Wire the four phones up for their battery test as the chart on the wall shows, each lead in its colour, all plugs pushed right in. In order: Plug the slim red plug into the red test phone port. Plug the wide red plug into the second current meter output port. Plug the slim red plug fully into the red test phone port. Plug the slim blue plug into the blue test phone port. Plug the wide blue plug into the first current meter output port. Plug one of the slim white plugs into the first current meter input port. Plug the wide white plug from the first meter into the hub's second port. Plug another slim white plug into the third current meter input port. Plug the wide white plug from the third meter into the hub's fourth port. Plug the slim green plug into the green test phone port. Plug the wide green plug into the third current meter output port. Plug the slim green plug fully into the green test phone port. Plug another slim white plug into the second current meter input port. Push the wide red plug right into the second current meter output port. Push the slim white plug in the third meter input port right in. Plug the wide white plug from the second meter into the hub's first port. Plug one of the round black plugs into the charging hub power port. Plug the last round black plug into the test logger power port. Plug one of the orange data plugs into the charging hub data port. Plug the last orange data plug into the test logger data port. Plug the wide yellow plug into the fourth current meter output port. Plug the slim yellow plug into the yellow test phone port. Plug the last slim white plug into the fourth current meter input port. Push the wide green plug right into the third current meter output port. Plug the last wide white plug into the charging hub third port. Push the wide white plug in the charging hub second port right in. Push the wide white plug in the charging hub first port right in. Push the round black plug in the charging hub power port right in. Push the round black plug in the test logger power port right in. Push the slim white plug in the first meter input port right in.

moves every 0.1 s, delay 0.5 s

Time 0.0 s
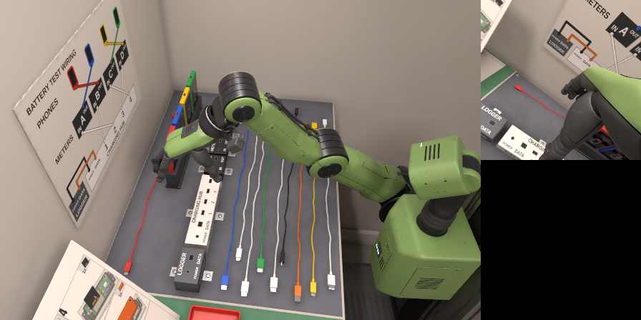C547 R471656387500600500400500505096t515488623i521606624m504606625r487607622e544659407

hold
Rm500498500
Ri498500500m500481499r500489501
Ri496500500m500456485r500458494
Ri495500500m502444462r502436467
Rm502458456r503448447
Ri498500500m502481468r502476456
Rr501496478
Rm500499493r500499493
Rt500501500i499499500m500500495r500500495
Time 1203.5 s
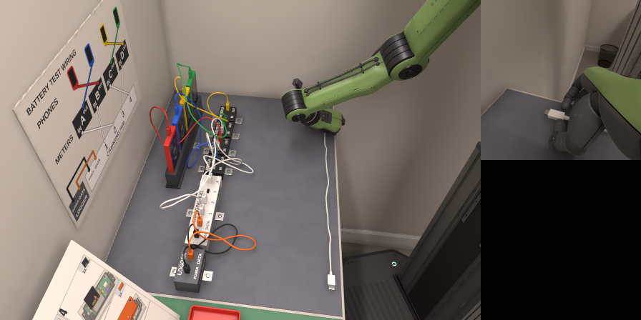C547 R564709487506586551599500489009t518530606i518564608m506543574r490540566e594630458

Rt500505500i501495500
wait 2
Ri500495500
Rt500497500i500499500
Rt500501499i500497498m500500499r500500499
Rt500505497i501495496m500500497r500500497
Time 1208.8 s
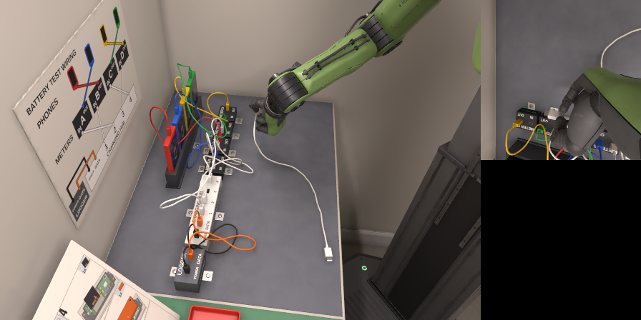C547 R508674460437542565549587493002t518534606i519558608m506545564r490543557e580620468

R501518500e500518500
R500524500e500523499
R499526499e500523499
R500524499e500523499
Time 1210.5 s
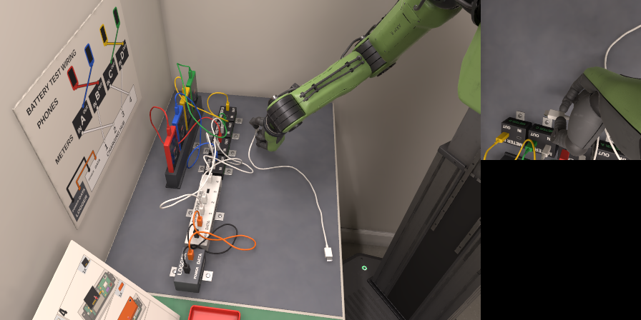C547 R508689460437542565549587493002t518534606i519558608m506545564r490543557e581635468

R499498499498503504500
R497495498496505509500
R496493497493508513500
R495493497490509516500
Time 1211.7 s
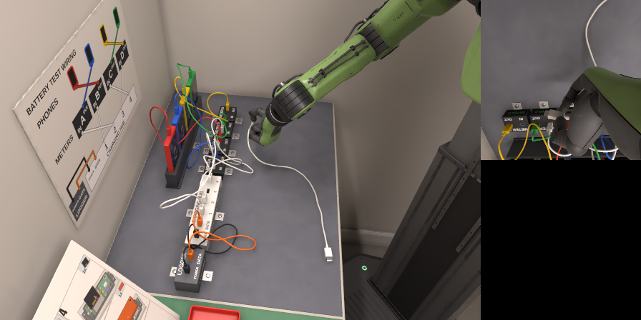C547 R505681458437535569517593469002t518534606i519558608m506545564r490543557e582626475

R492505493481498507500t500505498i501494497m500500499r500500499
R493506495482496505500t500504498i501495497
R495506497484494503500i501495498
R495505500485493502500
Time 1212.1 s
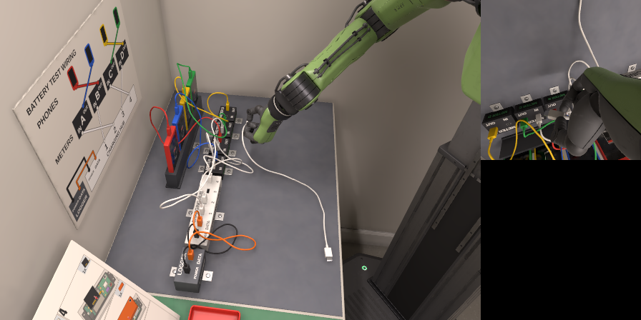C547 R501680455433538564495584445002t518534606i519558608m506545564r490543557e582618483

R496505502487493501500
R497505504488493500500
R498505505488493499500m500500501
R498505506487493499500r500500501
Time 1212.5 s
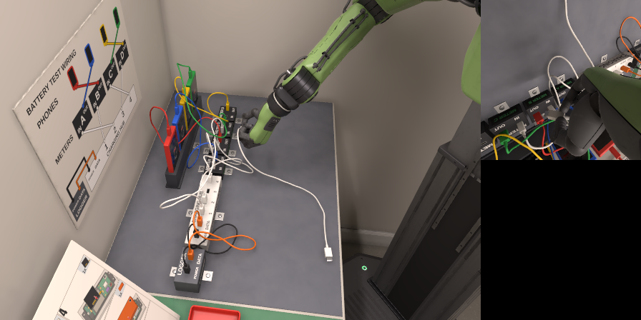C547 R497682452427546550488564424002t517534606i518557608m506545564r490543557e580610489

R498505507487494499500
R498505508487495499500
R498504510487496500500
R498504513488497500500
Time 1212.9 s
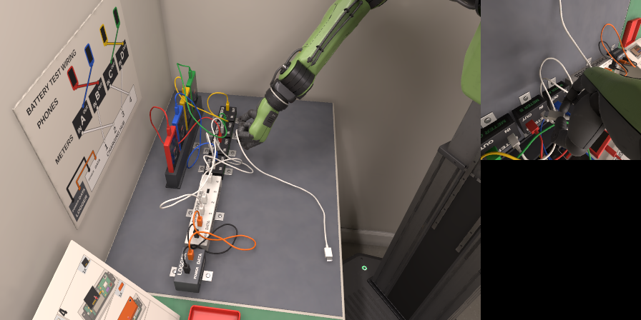C547 R495685452422553533496548412002t517534606i518557608m506545563r490543556e576602494

R499504516488498501500
R499504520489499501500
R500504525490500502500
R500504530491500503500
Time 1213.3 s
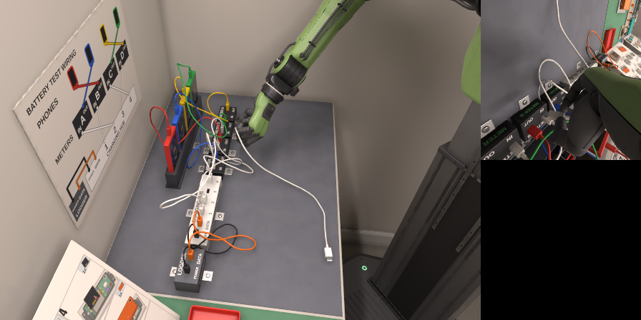C547 R494687454421559515504530405002t517534606i518557608m506545564r490543557e574598495

R499503536494501504500
R499502539497502505500
R499501534500502504500
R499501524503502502500
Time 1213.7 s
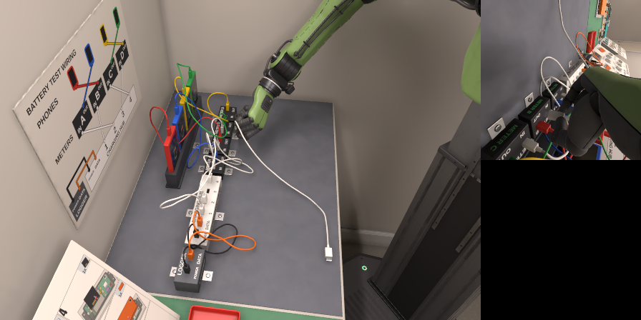C547 R494689461420560502507513401002t517534606i518557609m506545564r490543557e574600495

R499500512
hold
hold
hold
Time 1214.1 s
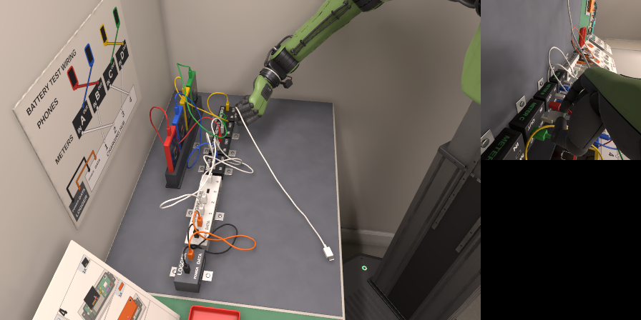C547 R493690475417556497506503400002t517534606i518557609m506545564r490543557e575604492

hold
R500500500
hold
hold
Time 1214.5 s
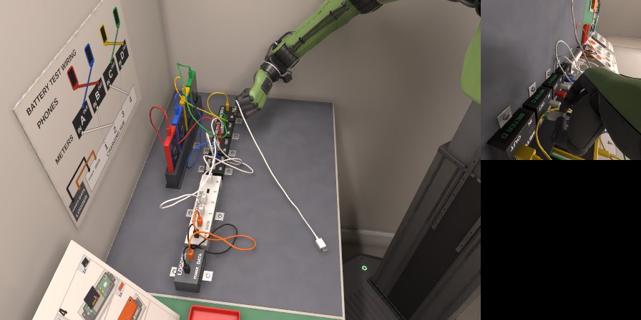C547 R493690482416554499504506400002t517534606i518557609m506545564r490543557e574605492

hold
R496502502497503502500
R492504505494506504500
R490505506493507506500
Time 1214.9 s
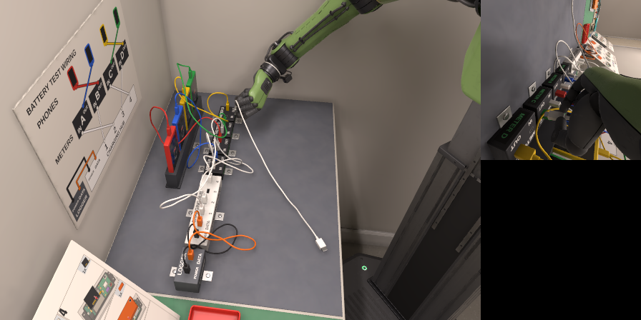C547 R493690482416554500504506400002t517534606i518557609m506545564r490543557e574605492

R490505507494507506500
R491505507494507505500
R492505505495507505500
R494504503497505504500
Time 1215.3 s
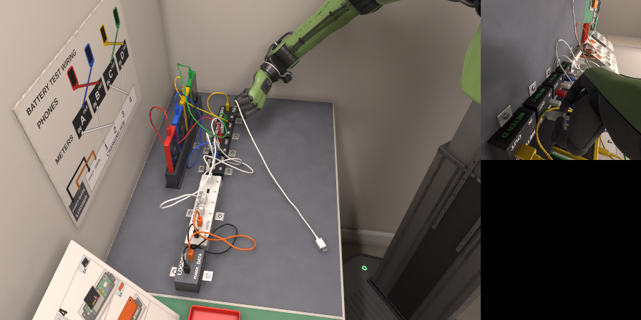C547 R492691483415553500503505400002t517534606i518557609m506545564r490543557e574606491

R496503502499503503500
hold
R499500500500501501500
hold
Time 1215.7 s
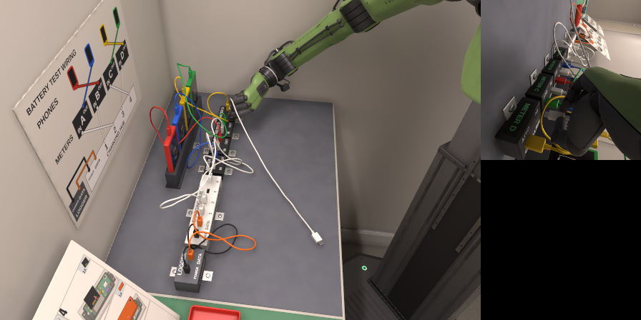C547 R488692486412547504492495400002t517534606i518557609m506545564r490543557e572615484

hold
R500501500500501499500
R501501500500501498500
R501501500
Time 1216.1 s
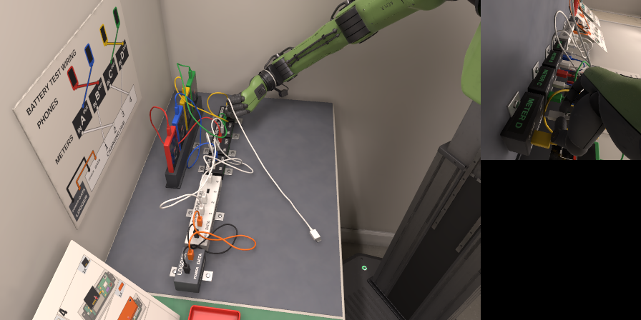C547 R486694487410543507488491401002t517534606i518557609m506545564r490543557e570619480

hold
R500501500500501500500
R500502500
hold
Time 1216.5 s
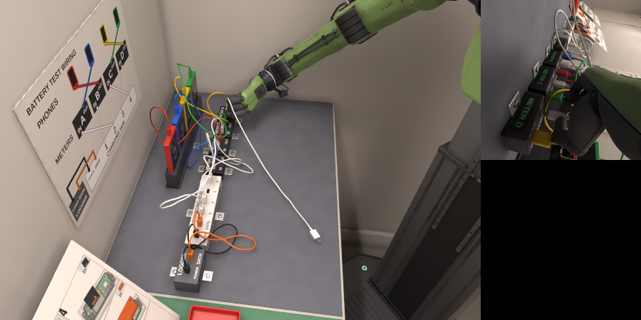C547 R486694487410543508487491401002t517534606i518557609m506545564r490543557e569619480

R500501500
hold
R501501500
R500501500500500500500
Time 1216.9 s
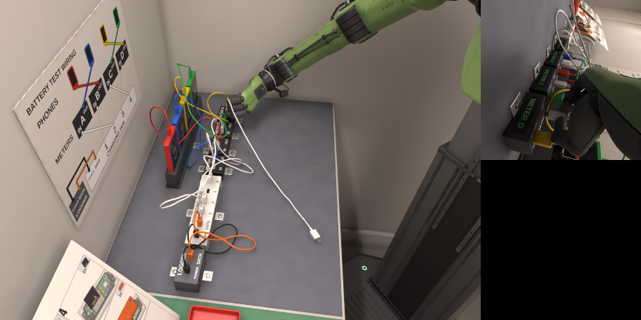C547 R486694487411544509486491401002t517534606i518557609m506545564r490543557e570619480

hold
R500501500
hold
R500502500500501500500t501505498
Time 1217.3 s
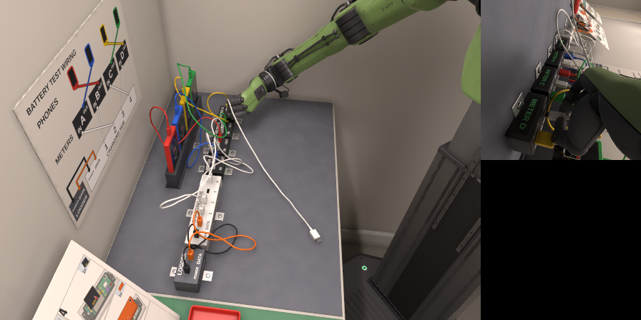C547 R486695487411544509486491401002t517534606i518557609m506545564r490543557e570619480

Ri501494497m500500499r500500499
Rt501506497i501493496
Rt501507497i501492496
Rt502508496i502491495r500500499
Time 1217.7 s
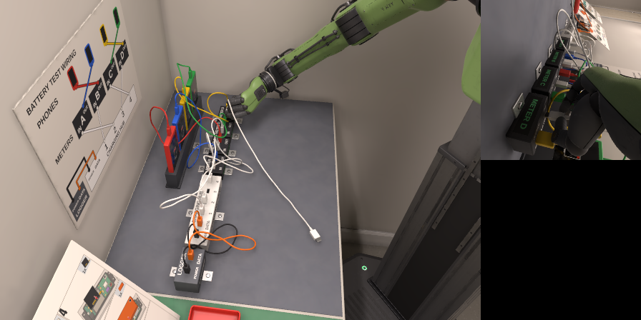C547 R486695487411544509485491401002t517534606i518557609m506545564r490543557e570620479

Rt502509496
hold
Rm500501499
Rt502512494i502488493
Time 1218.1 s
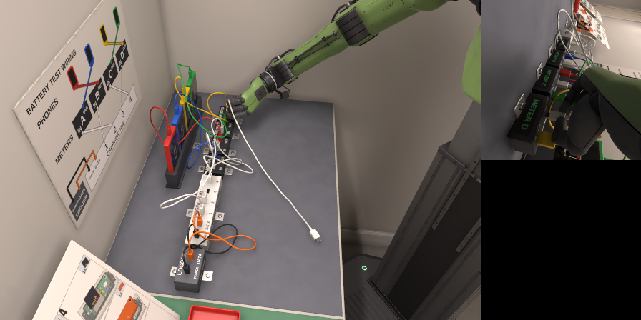C547 R487695487411544510485491402002t517534606i518557608m506545564r490543557e570620479

Rt502515492i503485490
Rt502516492
hold
hold
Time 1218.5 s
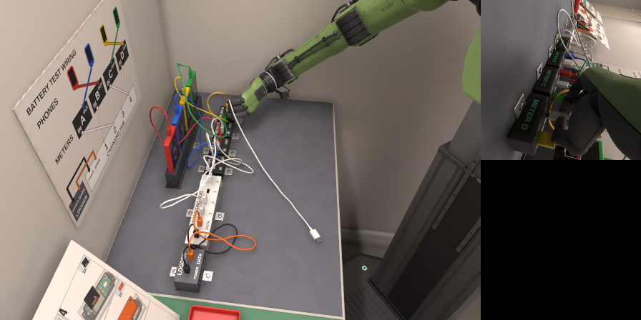C547 R487695487411544510485491402001t517534606i519557608m506545563r490543556e570620479

R499501500
hold
R499502500501501500500
hold
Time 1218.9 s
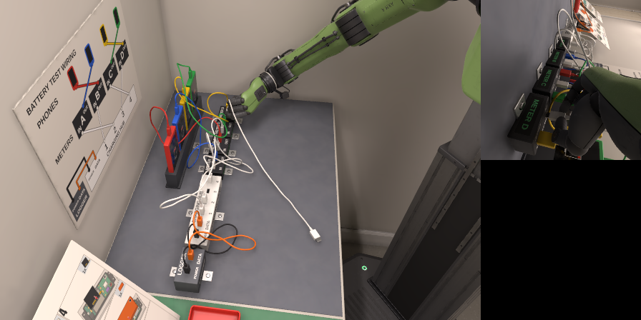C547 R487695487411544510485491402002t517534606i518557608m506546563r490543556e570620479

R499502501
hold
R499503501
R499503501500501500500
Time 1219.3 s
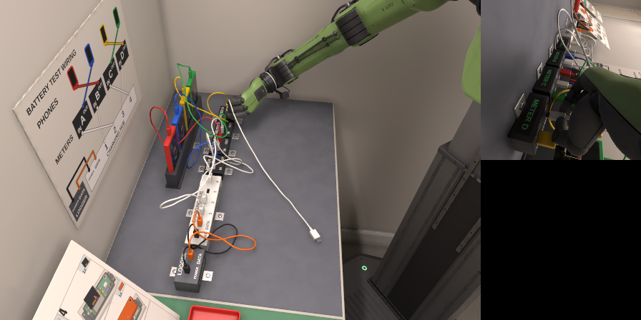C547 R487695487411544510485491402002t517534606i518557608m506546563r490543556e570620479

hold
hold
R500503501t503518489i504482488
R500503502501500500500t504520488i505480487
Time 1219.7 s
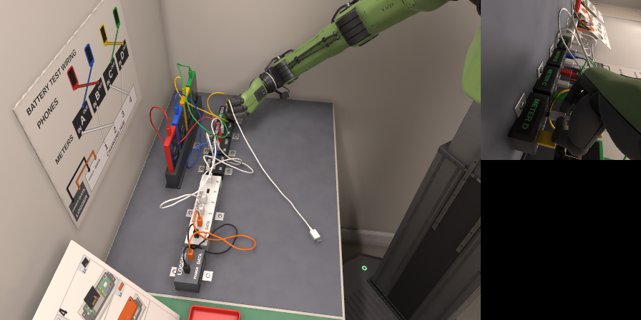C547 R486695487411543511484492402002t517534606i518557608m506546563r490543556e569620479

Rt504521488i505480486
R500504502501501500500
R500504502501501500500t504521487
R500504502
hold
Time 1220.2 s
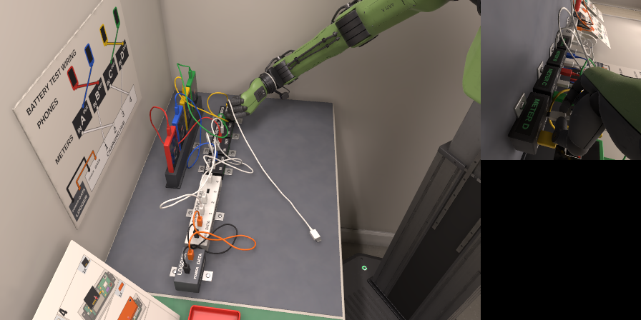C547 R486695487410543511484492402002t516534606i518557608m506546563r490543556e569620478

R500505502
hold
hold
hold
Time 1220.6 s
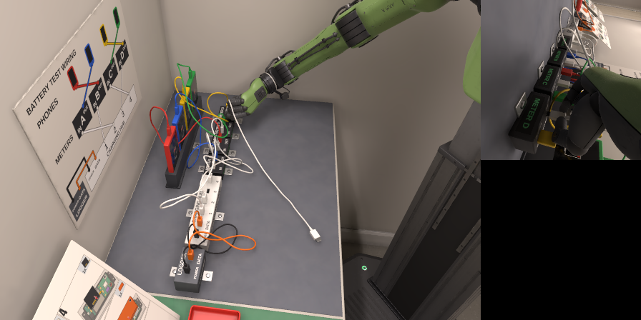C547 R486696488410542512484493402002t517535606i518558609m506546563r490543556e569621478

hold
R500505502501501500500
R499505502
hold
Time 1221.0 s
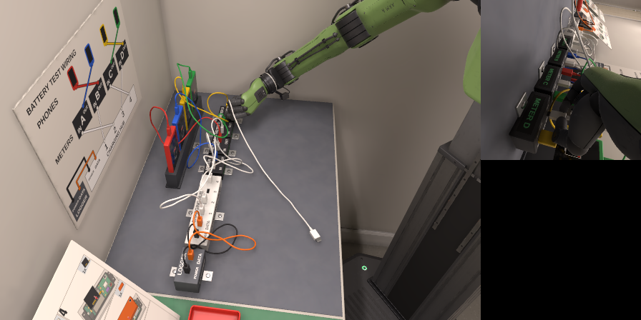C547 R486696488410542512484493402002t516535606i518558609m506546563r490543556e569621478

R499505502
hold
R499505502500501499500
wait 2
R499505502501501499500
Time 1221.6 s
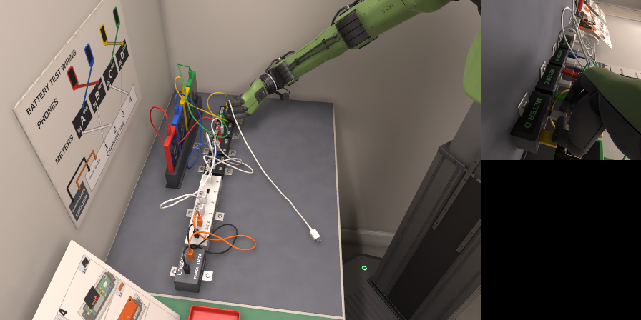C547 R486696488410542512483493402002t516535606i518558609m506546563r490543556e569621478

hold
R499506502
hold
R498507502500502500500
hold
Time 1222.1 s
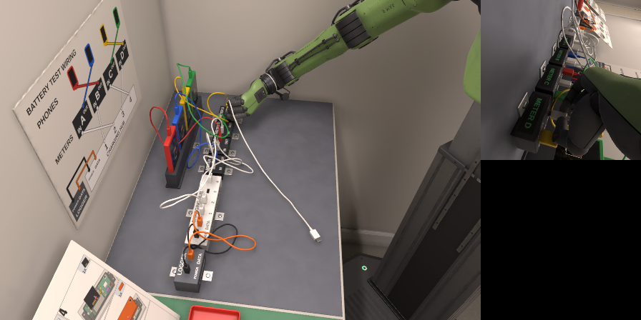C547 R486696488410542513483493402002t516535606i518558609m506546562r490543556e569621478

hold
R499504501501501499500
hold
hold
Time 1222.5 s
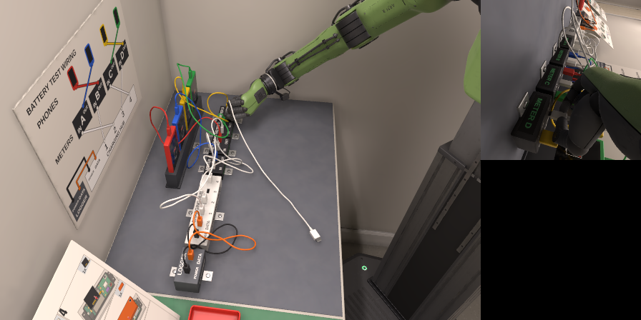C547 R486696488410542513483494402002t516535606i518558609m506546563r490543556e569621478

hold
Rt502511495i502489494
R499502501500500499500t500501500i500499500
Rt500498500i500501500
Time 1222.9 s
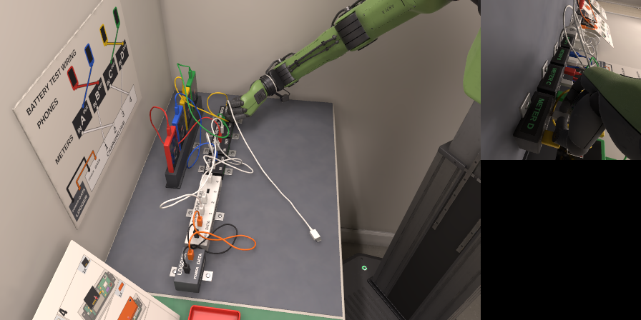C547 R486697488410542514482494402002t516535606i518558609m506546562r490543556e569622477

R499501501501499498500t500497500i500503500
R499496501502498496500t500495501i499504499
R499490501502497494500t500496501i500503500
R498487501502496493500t500497500i500503500
R497487500502497494500
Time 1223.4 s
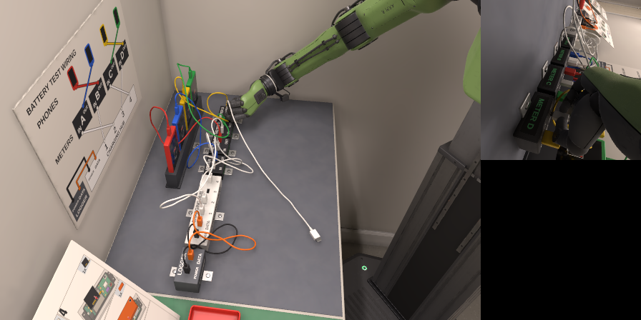C547 R486697488410542514482494402002t516535606i518558609m506546562r490543556e569621477

R498491500501498496500t499500500i500501500
Rt500502500i499501500m500500501r500500501
Rt501502500i500500499m500499505r500498506
Rm500499506r500497509
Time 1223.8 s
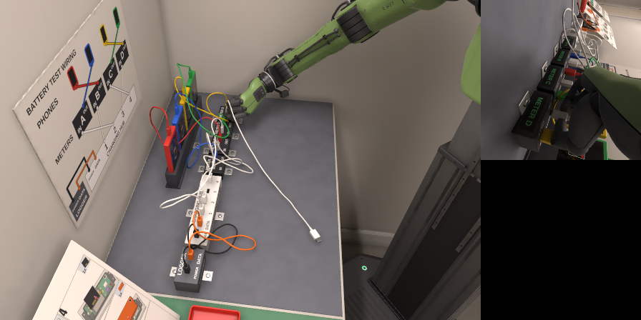C547 R486696488413547512484497401007t516531606i518561608m506546562r490543556e571618482

R500500499m500500506r500497510
Ri500499500m500500506r500499509
Rm500499505r500501507
Rm500499504r500501502
